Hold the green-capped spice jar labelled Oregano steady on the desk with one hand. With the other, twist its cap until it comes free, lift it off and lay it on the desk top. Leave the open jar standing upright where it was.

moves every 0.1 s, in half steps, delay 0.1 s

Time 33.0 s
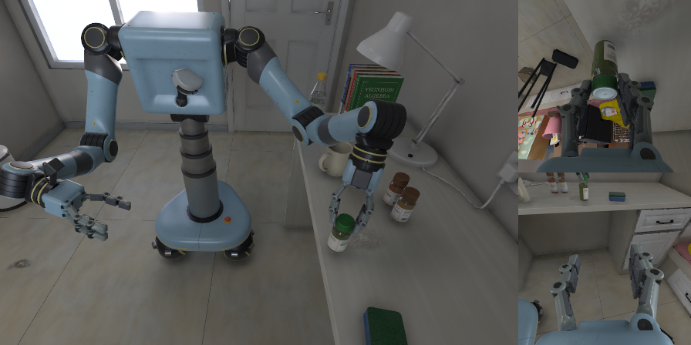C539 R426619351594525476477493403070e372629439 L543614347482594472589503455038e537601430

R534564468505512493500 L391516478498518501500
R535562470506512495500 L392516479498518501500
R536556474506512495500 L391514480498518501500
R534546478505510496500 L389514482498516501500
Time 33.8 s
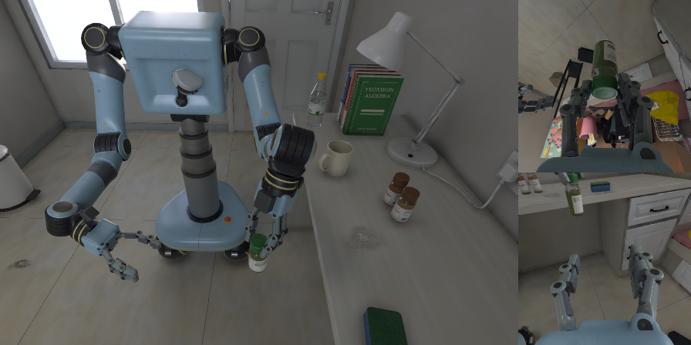C539 R440638340592521467466501406070e382628438 L496621339474593476575504434038e506608421

R510502497 L389512487496514501500
L390512489497514503500
L392512490497514503500
L394510491496514501500
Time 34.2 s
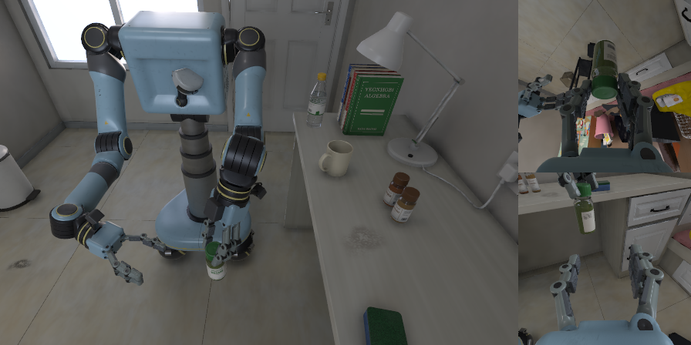C539 R442638340592521467466500406070e383627438 L472624336471593477568503426038e490608420

L410510493496512501500
L424508494497510500500
L444506496497508500500
L460502500
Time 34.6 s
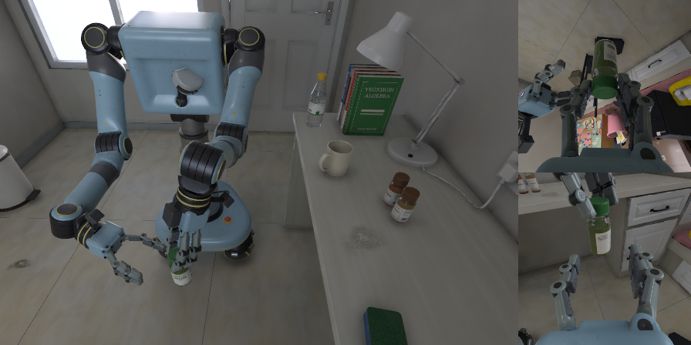C539 R442638340592521467466500406070e383627438 L455627335469592477562501421038e479606420

L480500501498502501500
hold
hold
hold
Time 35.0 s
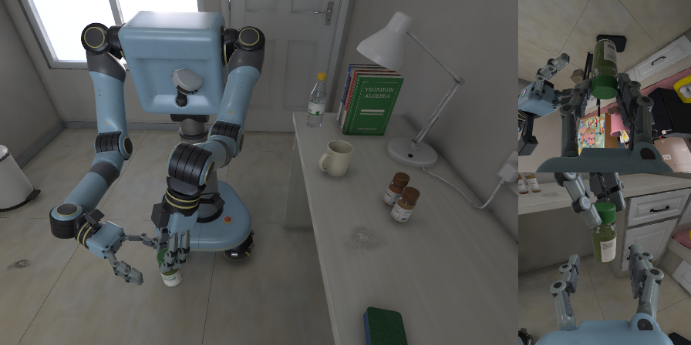C539 R442638340592521467466500406070e383627438 L453627335469592477561501421038e478606420

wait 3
R500498503 L501496502
L501496502499500498500
hold
R500498500
hold
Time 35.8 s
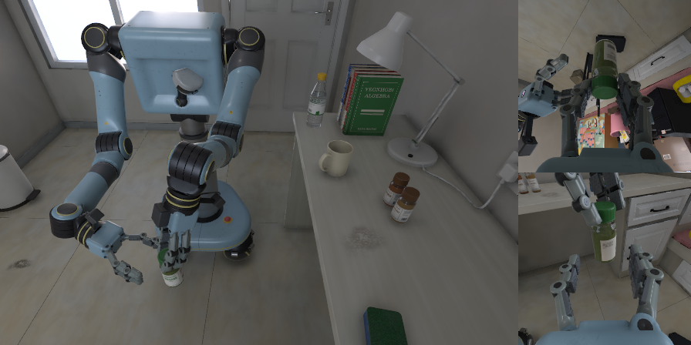C539 R441638340592521467466500406070e383627438 L453627335469592476561500421038e478607421

R513498497
R533502490
R548504482
R554506480
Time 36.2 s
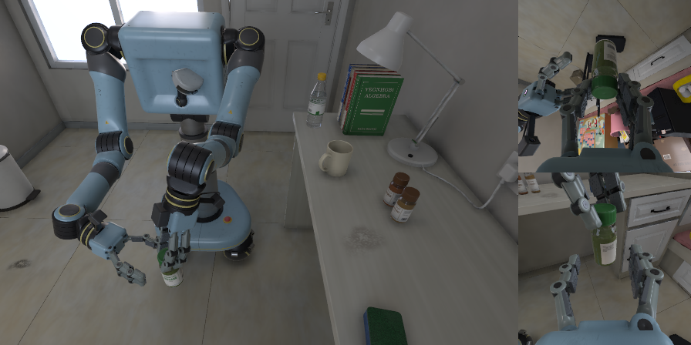C539 R446638338592521467466501406070e386624435 L453627335469592476561500421038e478607421

R548506482498502501500
R536506487
R523504493500502500460
R509500498500500500460
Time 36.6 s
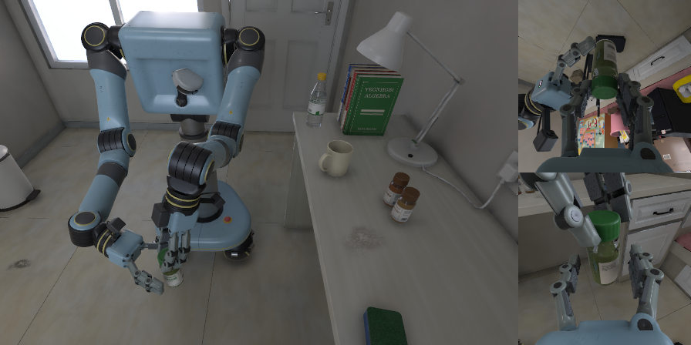C539 R455640335592521466465500406070e390620432 L453627335469592476561500421038e478607421

R500498500500500500460
R498498501500500500460
R500500500500500500460
R500498500500500500490
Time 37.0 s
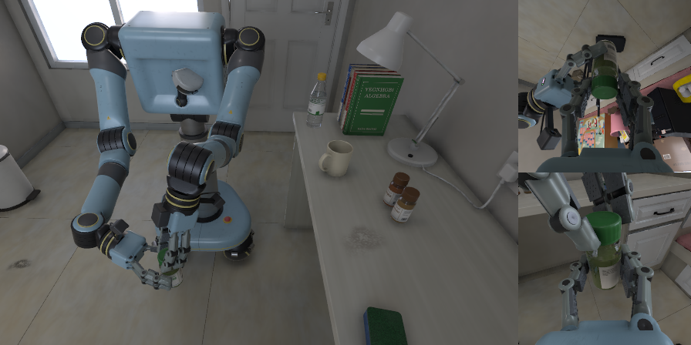C539 R456640335592521466465500406041e390619432 L453627335469592476561500421038e478607421

R500498500500500500490
R498498501500500500490
L500498503500500500515
hold
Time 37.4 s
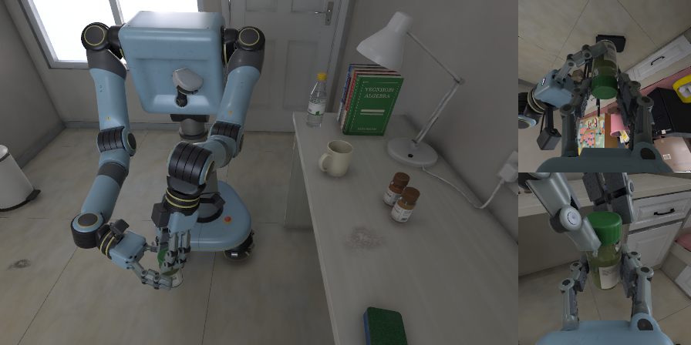C539 R456640335592521466466500406040e390619432 L453627335469592476561500421038e478606421

hold
R501498502
hold
hold
L500500500503506492500
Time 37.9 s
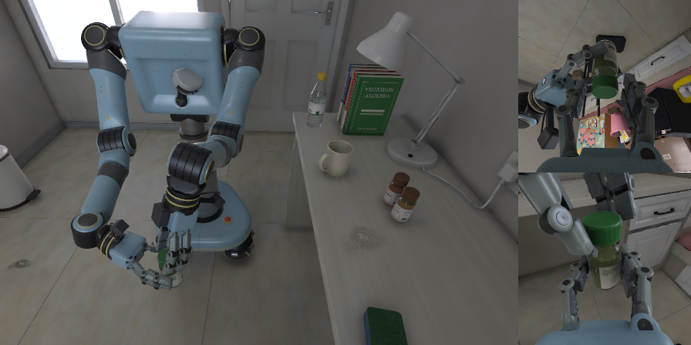C539 R456640335592521466466500406040e390619432 L453627335469592476561500421053e478607421

L500500500512518477500
L498498501514540464500
L500496503510568460500
L503496503505590466500
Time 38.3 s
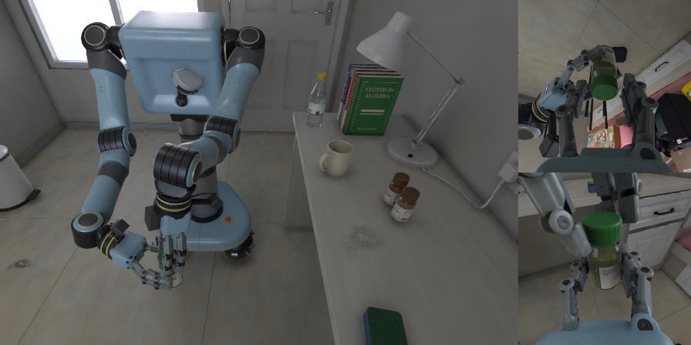C539 R456640335592521466465500406040e390619432 L453627335483598488542496409053e474595415

L501496502502598475500
R500498500 L501496502503602482500
L500498500502604487500
L500498500501604492500
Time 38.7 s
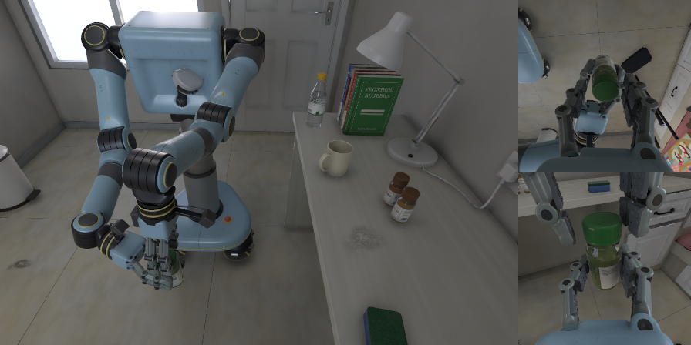C539 R456640334592521466466500406040e390619431 L453627335496600498470497405053e472585412

L501498502500604494500
L500498500500604494500
L500498500500604497500
L498498501502594499500
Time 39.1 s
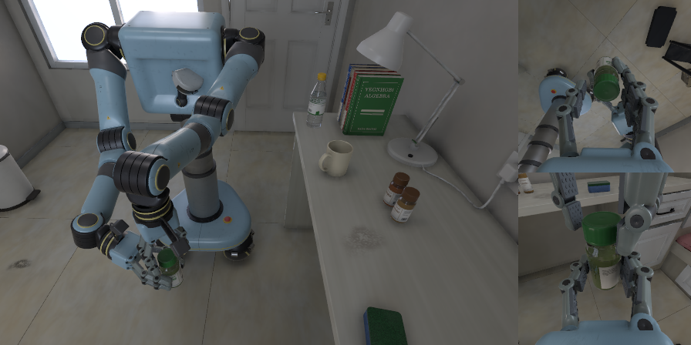C539 R456640334592521466466500406040e390619431 L453627335500600500412500453053e471582412

L500498503500576500500
L498498501500550500460
L500500500500522500460
L500498500500506500460
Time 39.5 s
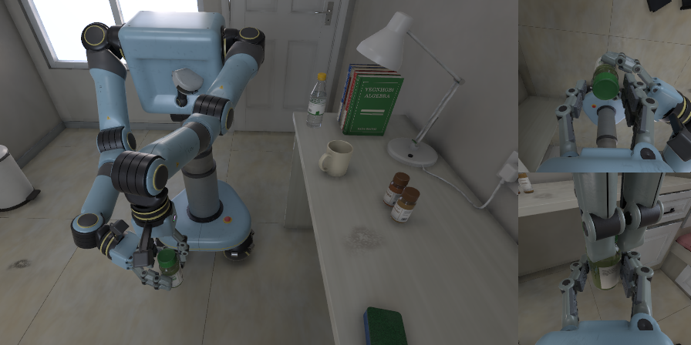C539 R456640334592521466466500406040e390619431 L453627335500600501400500499046e471581411

L501498502500500500460
hold
hold
hold
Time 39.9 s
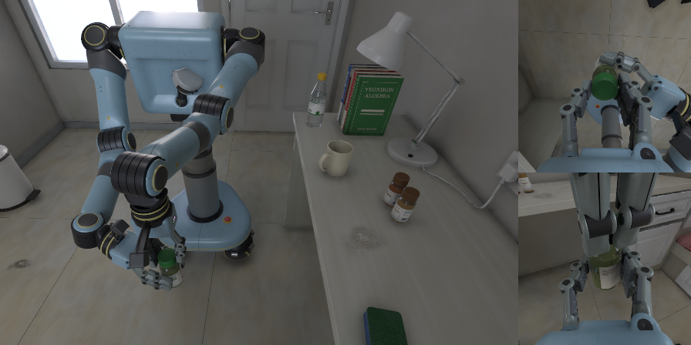C539 R456640334592521467466500406040e390619431 L453627335500600501400500500037e471581411

hold
L501498502499486498500
L501498502499470498500
L500498500500448500500
L500498500500428500500
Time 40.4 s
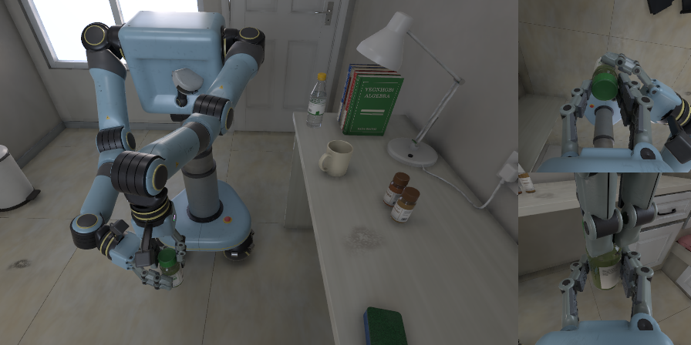C539 R456640335592521467467500406040e390619431 L453627335500600500402500480037e471581411

L501498502500410500500
L501498502499398498500
L501498502499392498500
L501496502499392498500
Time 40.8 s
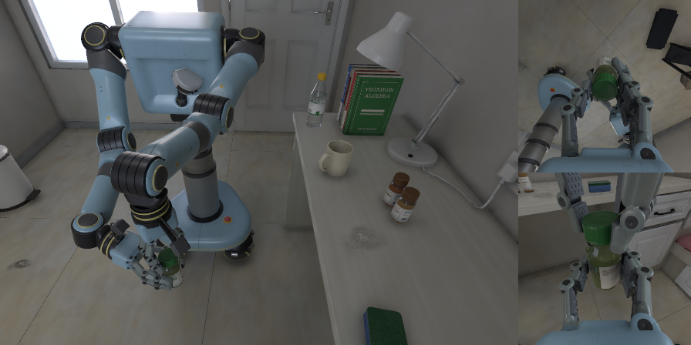C539 R456640334592521466466499406040e390619431 L453627335500600501439500421037e471581411

L501496502498392501500
L501496502498390501500
L501498502499390498500
L501498502499392498500
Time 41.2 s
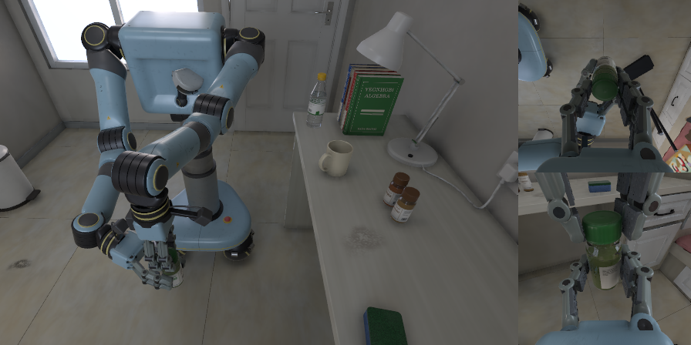C539 R456640335592521466466498406040e391619432 L453626335500600501515501401037e471581411

L501496502499392498500
L501496502499392498500
L501498502499392498500
L501498502499392498500
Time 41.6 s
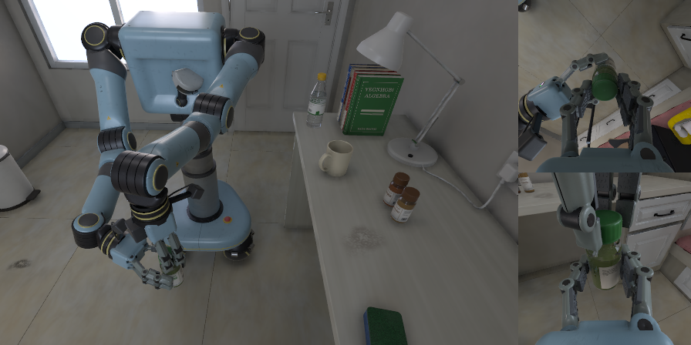C539 R456640335592520466466499406040e390619432 L453626335499600501581501441037e471581411

L501498502499390498500
L501496502499390498500
L503496503500392497500
L503498503500392497500
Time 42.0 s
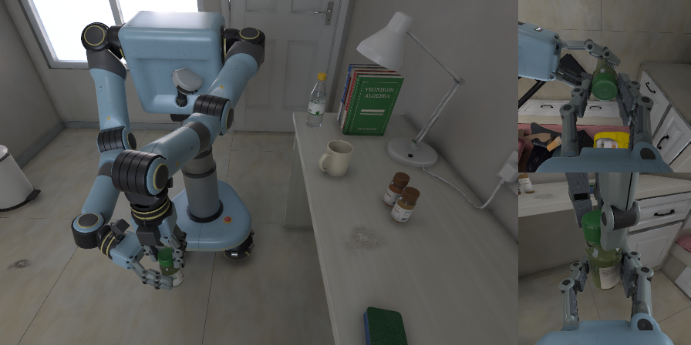C539 R456640335592520467466500406040e390619432 L453626335499600500598501518037e471582412

L503498503502392499500
L503498503502392499500
L501496504502392499500
L501496504502392499500
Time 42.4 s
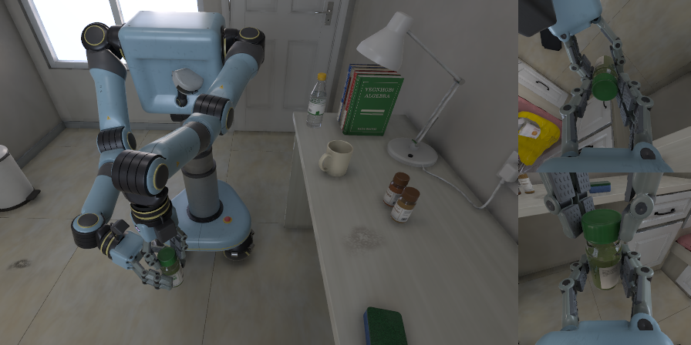C539 R456640335592521467466500406040e390619431 L453626335499600499556501583037e471582412

L501498504502392499500
L501498504502392499500
L501496504502392499500
L501494504501394502500
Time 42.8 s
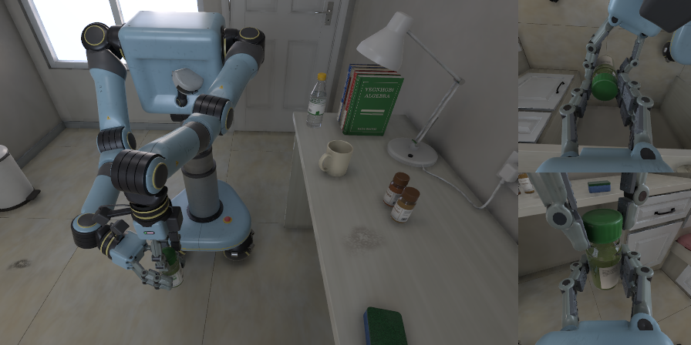C539 R456640334592521467466500406040e390619431 L453626335500600500480500598037e471581412

L500492503500408500500
L500494503500428500500
L498496501500458500500
hold
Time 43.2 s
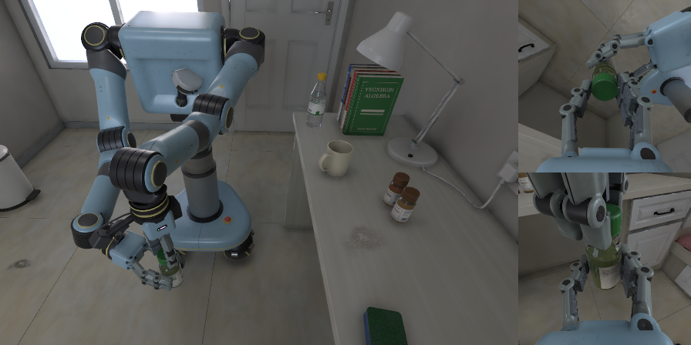C539 R456640334592521466466500406040e390619431 L453625335500600500433500574037e471581411

L501498502
hold
hold
L500486503
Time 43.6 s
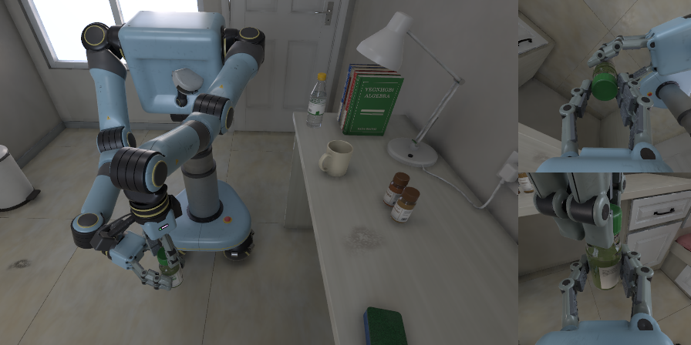C539 R456640334592521466466500406040e390619431 L453625335500600500433500574037e471581411

L501472502
L510462502502498499500
L524464500503496500500
L552478500506492500500
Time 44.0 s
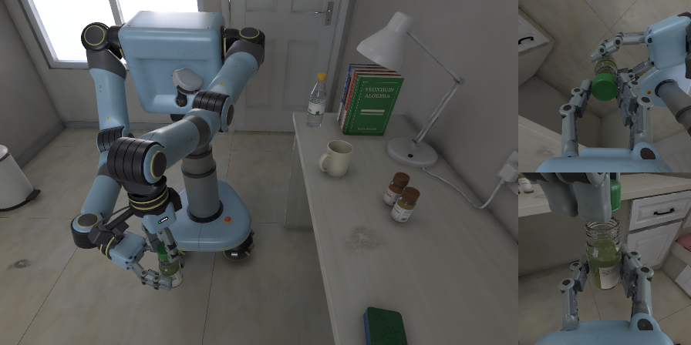C539 R456640334592521466466500406040e390619431 L456618335500600501432499573037e472578410

L578490499506488500500
L598502500506486500500
L606508501506486500500
L609512501506486500500
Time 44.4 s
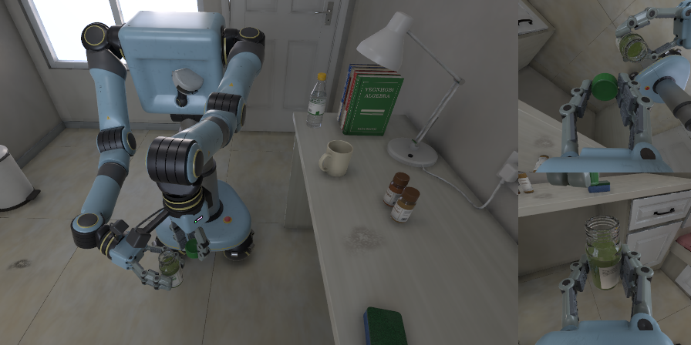C539 R456640334592521466466500406040e390619431 L475618335499600505425496566037e483579409

L608514502504484499500
L609516507504484499500
L608514510502486499500
L607514511502486499500
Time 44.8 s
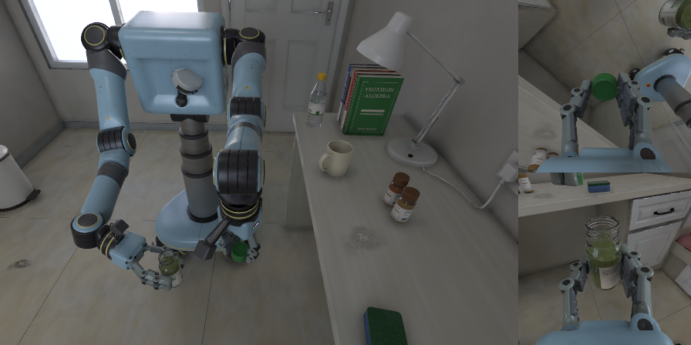C539 R456640334592521466466500406040e390619431 L498622336498600508418494557037e497581409

L605514512500484497500
L607512514499484498500
L608514518499486498500
L608514518497486497500
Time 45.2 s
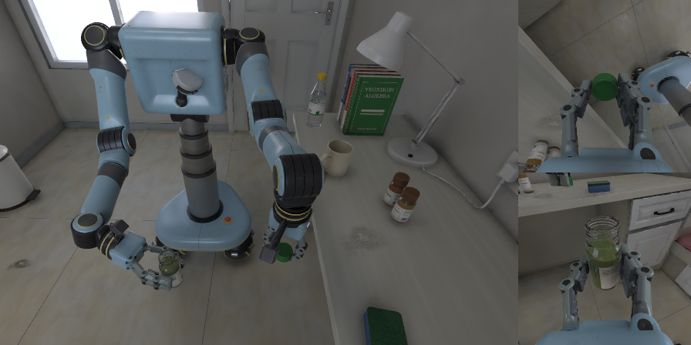C539 R456640334592521466466500406040e390619431 L521625338498600508412495547037e510584411

L606514519496486498500
L605516521495484497500
L603520522495484497500
L596520520493486498500
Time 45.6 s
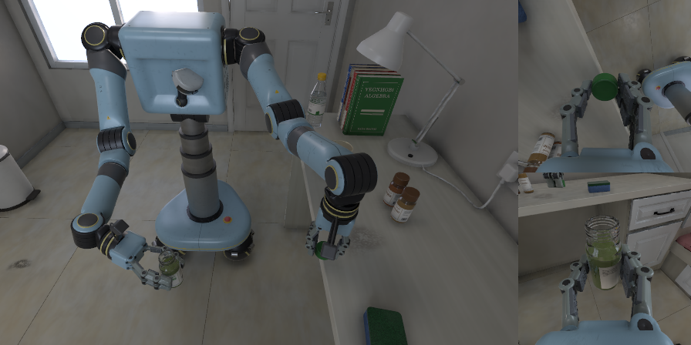C539 R456640334592521466466500406040e390619431 L544629342499600504407498537037e522585415

L584524518493488498500
L560530514495492497500
L533534508497496497500
L514532504499498498500
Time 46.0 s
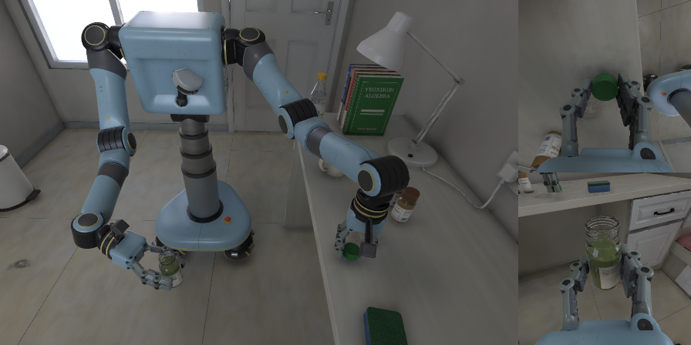C539 R456640334592521466466500406040e390619431 L558635345500600501405500531037e529587419

L504526502
hold
L500502500500500500524
hold
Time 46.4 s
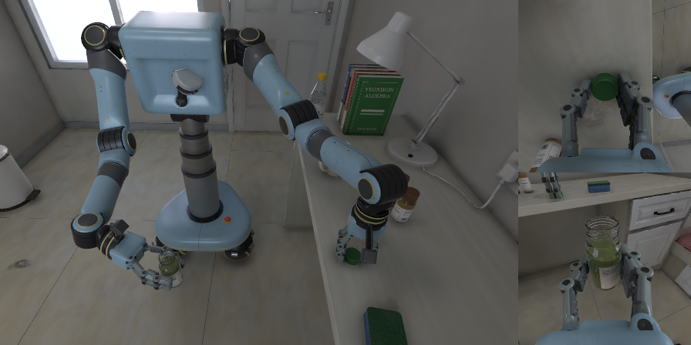C539 R456640334592521466466500406040e390619431 L558639345500600501405500530040e529588419

hold
L498498501
hold
hold
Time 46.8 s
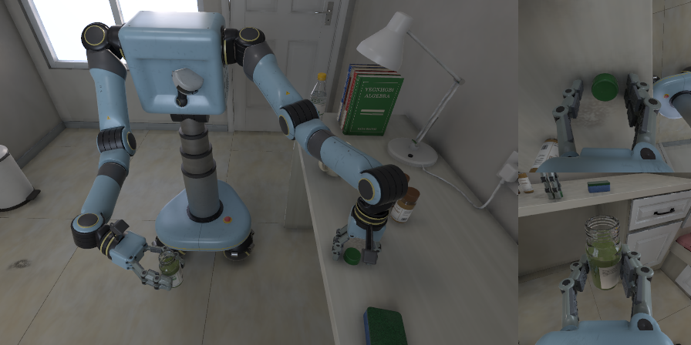C539 R456640334592521466466500406040e390619431 L558639345500600501405500530061e529588419

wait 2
L500476500
L494456500
L472450495497504503500
L443460489495510504500
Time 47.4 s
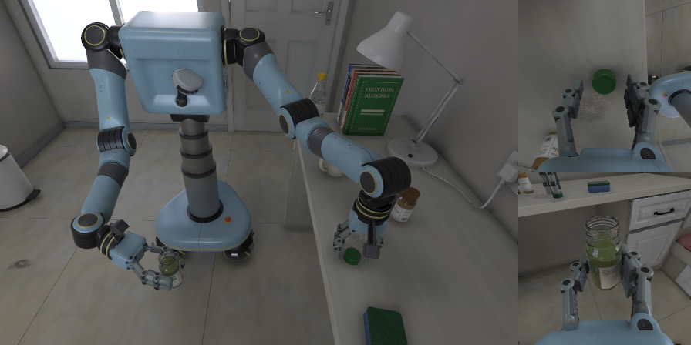C539 R456640334592521466466500406040e390619431 L556632345499600500405499531061e528587418

L416470485495516507500
L399478481494520508500
L392486482491520508500
L391488483489520509500
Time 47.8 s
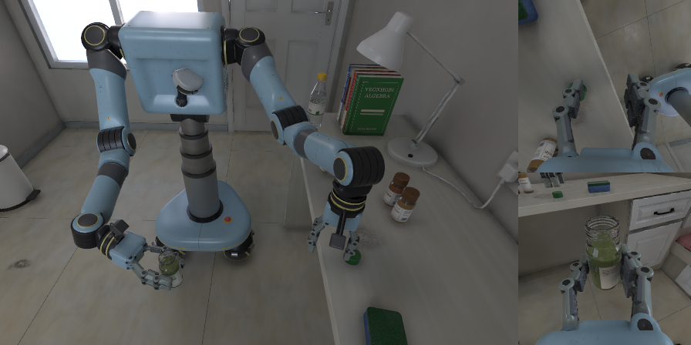C539 R456640334592521466466500406040e390619431 L536627341494600495410497544061e521593418

L392488485489518509500
L392488485487518509508
L390490489487518509500
L390488492488518510500
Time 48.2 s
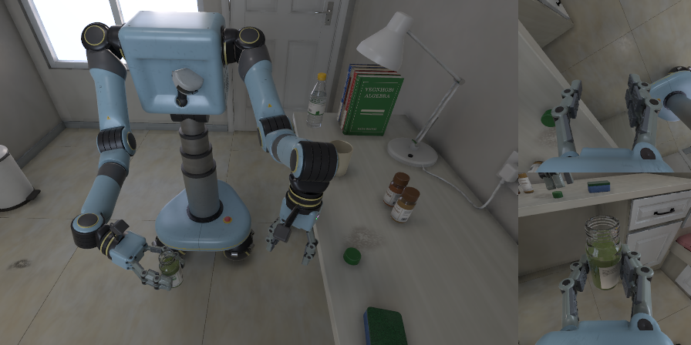C539 R456640334592521466466500406040e390619431 L513625338487598487417497556069e511600418

L391486493489520509500
L391486496489520509500
L391486499491518508500
L391486502491518508500
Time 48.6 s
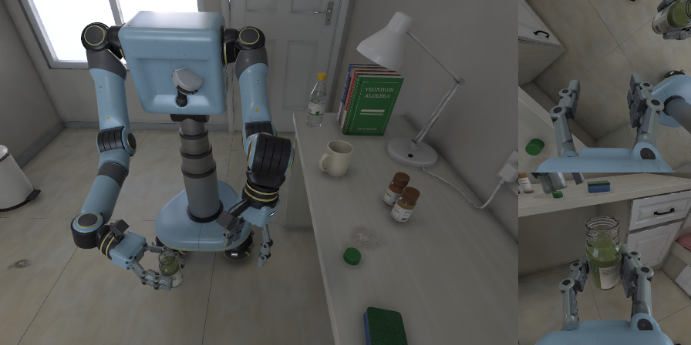C539 R456640334592521466466500406040e390619431 L489622337479596482426497567069e499604418

L392484503490518506500
L395484506490516506500
L405486506492514507500
L417490505492514507500
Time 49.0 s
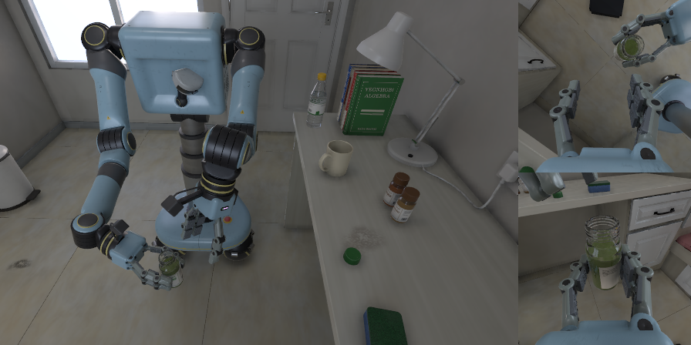C539 R456640334592521466466500406040e390619431 L467619337473594478435499576069e486605419

L434494504493510504500
L450496503494508502500
L473496502
hold
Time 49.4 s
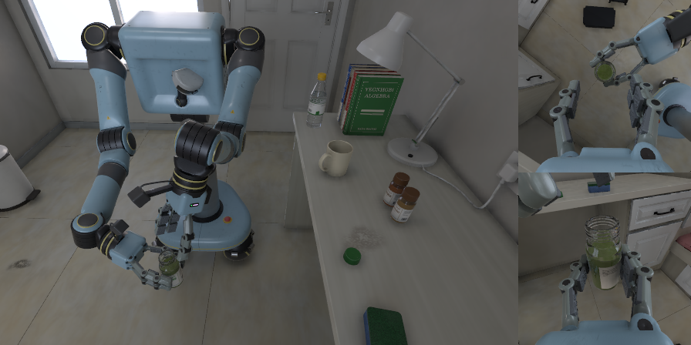C539 R456640334592521466466500406040e390619431 L456618338470592476439501580069e479606420

hold
L495514494
L488528489
L487536488501500502500
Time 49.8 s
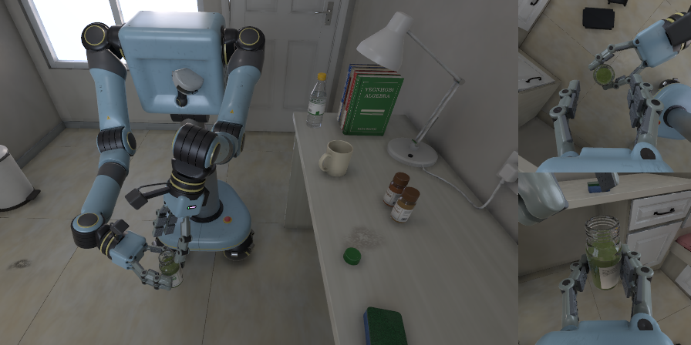C539 R456640334592521466465500406040e390619431 L455621337469592476439501580069e478606420

L488534489
L491528492
L493520495
L496510498
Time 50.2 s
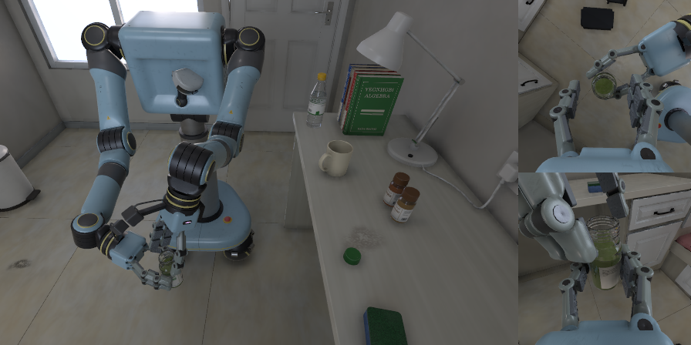C539 R456640334592521466466500406040e390619431 L453627334469592477439500580069e478607421

hold
hold
L501498502498500501460
L501500502500500500460
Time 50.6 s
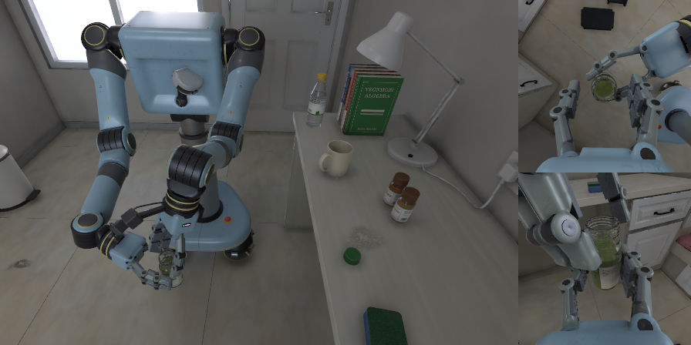C539 R456640334592521466466500406040e390619431 L452628334469592476439500580069e478607421

L500500500500500500460
L500498500500500500460
L501498502500500500460
L501498502500500500462
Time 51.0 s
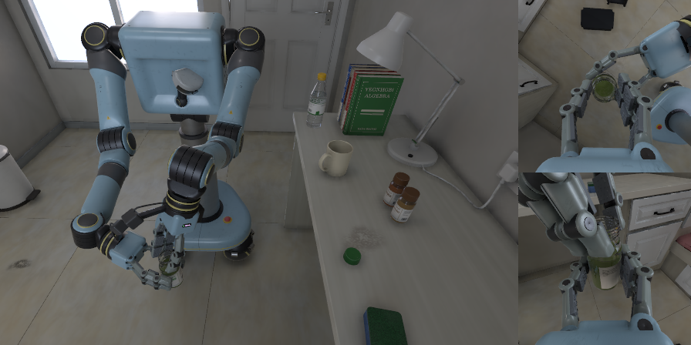C539 R456640334592521466465500406040e390619431 L453628334469592476439500580035e478607421

hold
L498500501
hold
hold
R501498502500500500530
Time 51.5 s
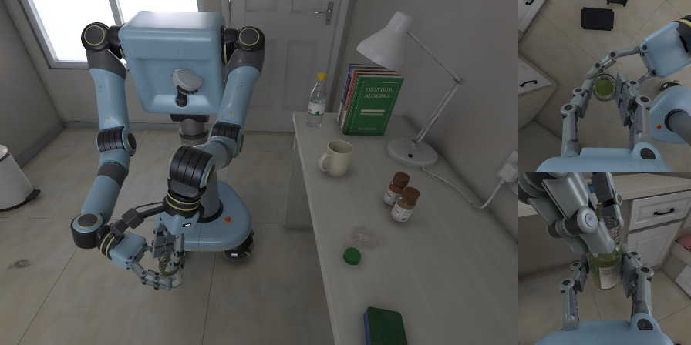C539 R456640334592521466466500406040e390619431 L453628334469592477439500580033e478607421

hold
hold
hold
hold
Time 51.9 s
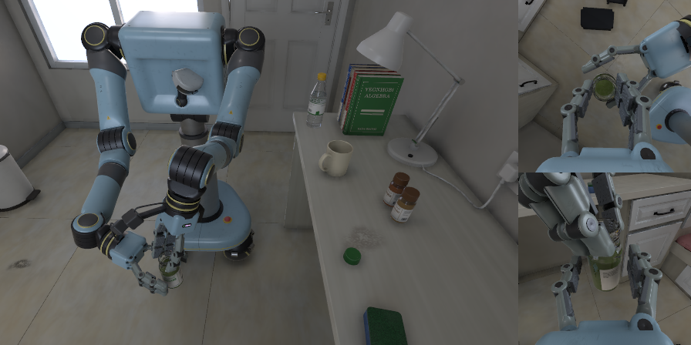C539 R456640334592521466466500406070e390619432 L452628334469592476439500580033e478607421

hold
R498498501
hold
R490496503 L507496499
R477494510 L519496494
R461490515 L536496490500498500500
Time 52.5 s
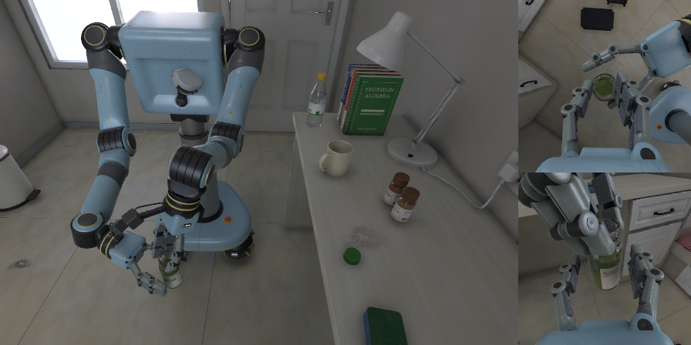C539 R455640335592521466465500406070e389621433 L453628334469592476439500580033e479607420

R449488520 L551494488
R439484524 L566490491498494501500
R428482527 L583484495498490501500
R424482528 L597478499500486500500
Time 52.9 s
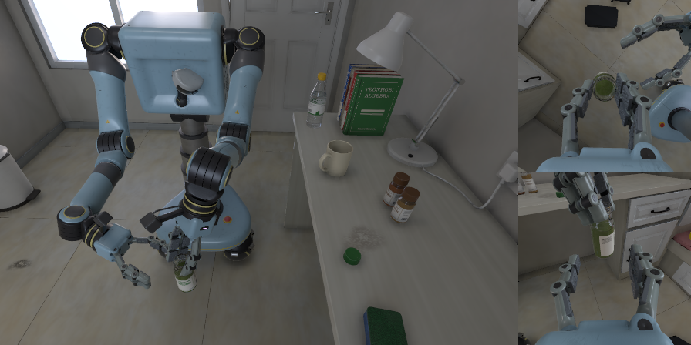C539 R443637339592521466465500406070e383628438 L465627332469592475437499577033e488606419

R430484526 L605474502499484498500
R443484523 L607474505497484500500
R455488518 L607476508497484500500
R471492512 L607476508499482498500
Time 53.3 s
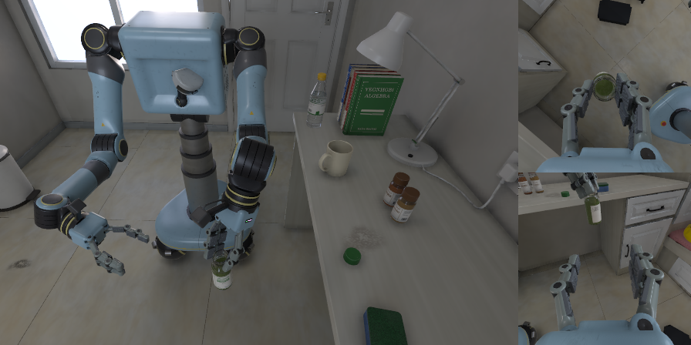C539 R429634345592521466465500406070e374632443 L488622332472591471428500570033e503606420

R487496506 L607476511499482498500
L608474512496482498500
L607476514496482498500
L607476517496482498500
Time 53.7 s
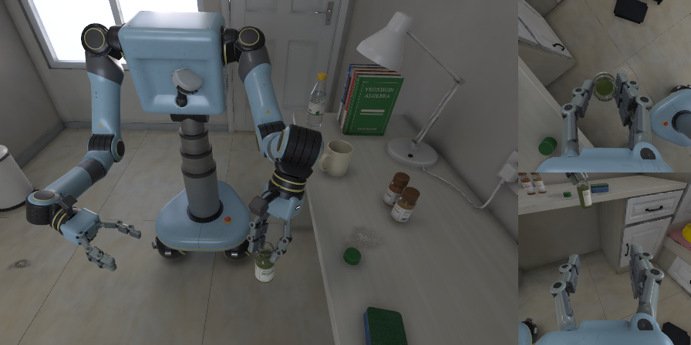C539 R426633346592521466466500406070e373632443 L511617334477591465420502559033e518605423

L606476519496480498500
L606476522497480497500
L605476523497480497500
L604478526499480496500
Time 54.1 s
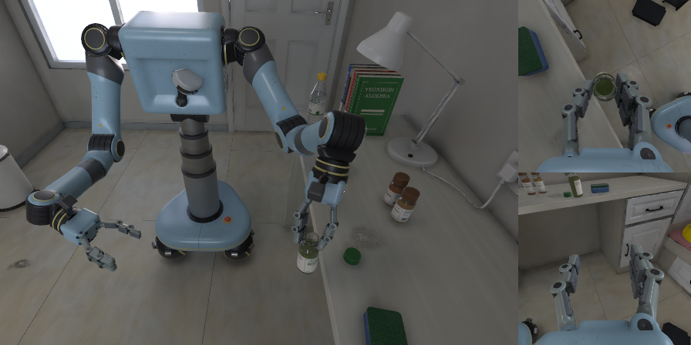C539 R426633346592521466466500406070e373632443 L534612338483590460412504547033e533602428

L607480529500478497500
L605482531500478497500
L604486535502478499500
L602492539502476499500
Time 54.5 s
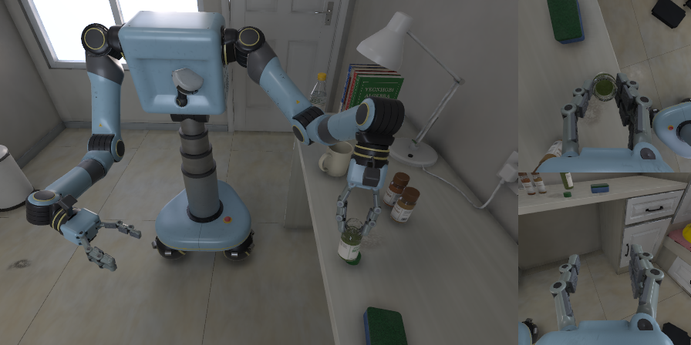C539 R426633346592521466466500406070e373632443 L557609344491590458406506533033e545598434

L603494543502476499500
L602500545501476502500
L599504547503474503500
L593510547504476505500
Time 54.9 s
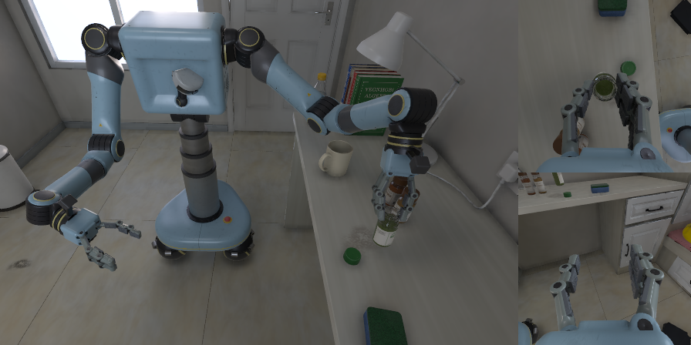C539 R426633346592521466466500406070e373632443 L579608353497591459401504515033e556594443

L582518543504478505500
L560530533501484504500
L533538519501490502500
L513536510
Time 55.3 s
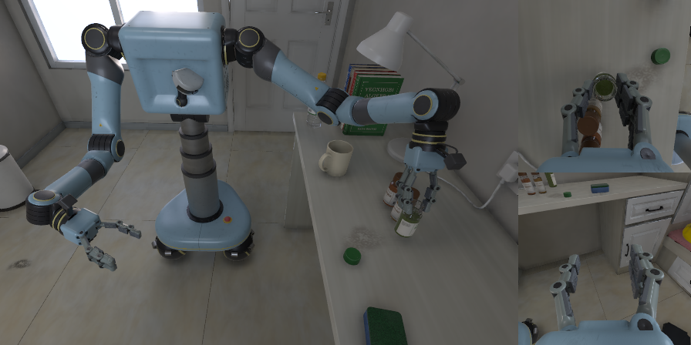C539 R426633346592521466466500406070e373632443 L595614361500592460400500501033e561592450

L501528502500498500500
L498518501
hold
L498508501501502502540
